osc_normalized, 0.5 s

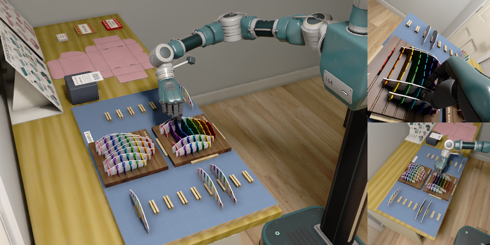R 533 -248 83, -2 13 -99, 10 99 13, 0, tips 15 36 124, 16 59 125, 7 43 70, -10 41 62, -22 39 56. Camera 956 888 947, -29 -75 -59, -93 37 -1

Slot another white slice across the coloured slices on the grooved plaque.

[-0.010, 0.100, 0.315, -0.005, 0.001, -0.323, 0.91, 0.001, -0.018, 0.000, 0.001, 0.013, 0.000, 0.002, 0.004, 0.007, 0.000, 0.000, 0.000, 0.004, 0.003, 0.009]
